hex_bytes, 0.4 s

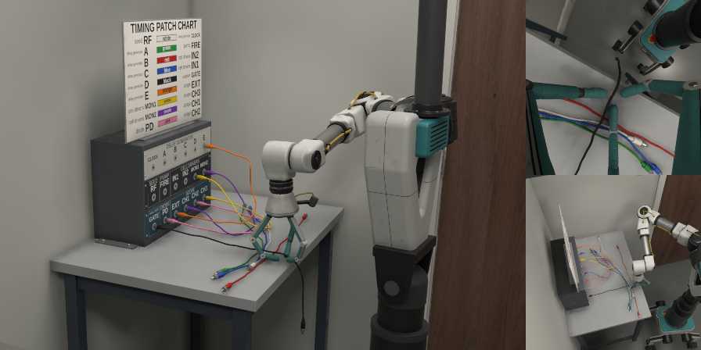R 72 675 1606, 7 100 -3, -37 0 -93, 24, tips 0 -18 168, 16 9 168, -16 9 168. Base. Camera 656, 1 26 97, 100 -2 0

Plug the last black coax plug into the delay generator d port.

7FE7F3811800800800E7580084C7FD7BF7DA7FF8327DA7FF800800800
